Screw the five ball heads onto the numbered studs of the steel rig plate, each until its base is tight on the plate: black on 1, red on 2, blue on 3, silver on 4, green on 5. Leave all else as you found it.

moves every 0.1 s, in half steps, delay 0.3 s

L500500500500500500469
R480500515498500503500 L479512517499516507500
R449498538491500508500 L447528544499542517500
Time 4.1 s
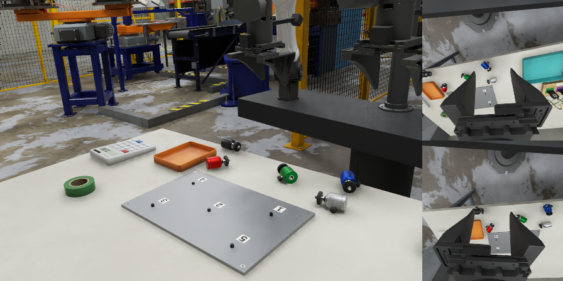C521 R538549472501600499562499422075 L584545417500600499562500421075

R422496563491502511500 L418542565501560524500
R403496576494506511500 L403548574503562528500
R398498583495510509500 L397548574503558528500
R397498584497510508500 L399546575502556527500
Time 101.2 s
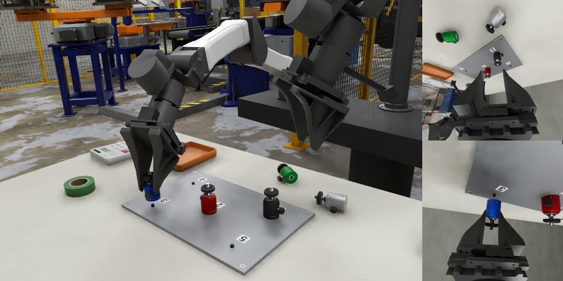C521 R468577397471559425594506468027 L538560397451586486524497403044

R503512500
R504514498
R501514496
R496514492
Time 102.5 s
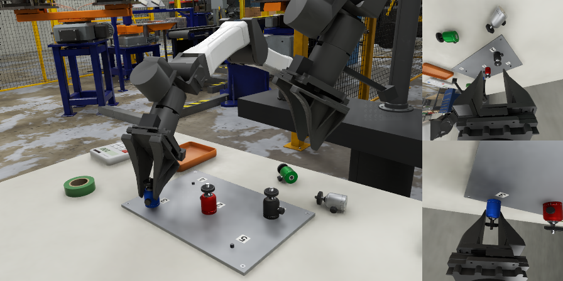C521 R468581396470559425594507468027 L538560397451586486524497403044

R493520502497560498500
R495520503497558498500
R495520503498556499500
R498522503500538500500
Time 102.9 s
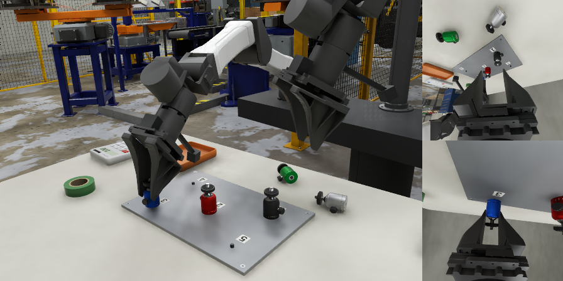C521 R468581397454560434584506447027 L538560397451586486524497403044

hold
hold
R512524507503500492529
R518502507497498490500
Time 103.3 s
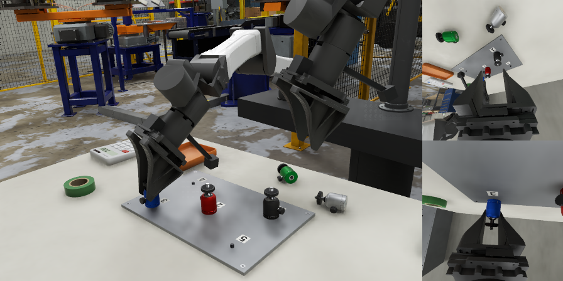C521 R466578397434557451561502420027 L538560397451586486524497403044

R520468501
R512440502494494498500
R498444503493466505500
R501476508497434508500
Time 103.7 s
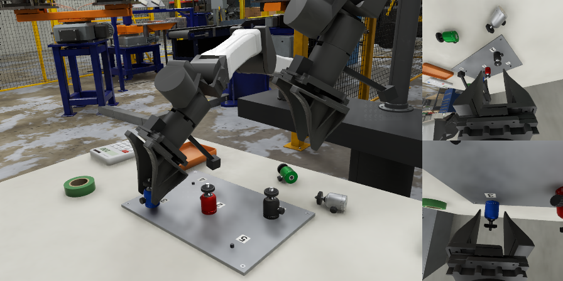C521 R469582398437561452561501421056 L538560397451586486524497403044

R495492506497416510500
R491492498495412509500
R491482493494410508500
R495488493495422506460
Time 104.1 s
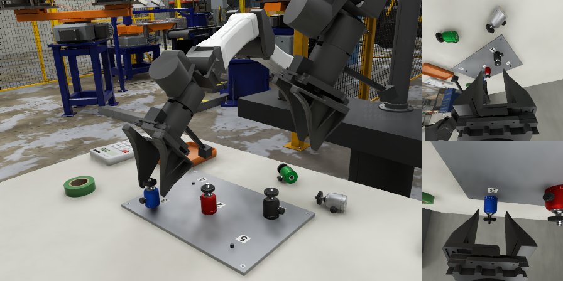C521 R470581400453562437581502442056 L538560397451586486524497403044

R504506498497488500460
R510522510502558491463
R504526514505600494500
R501522508502612494500
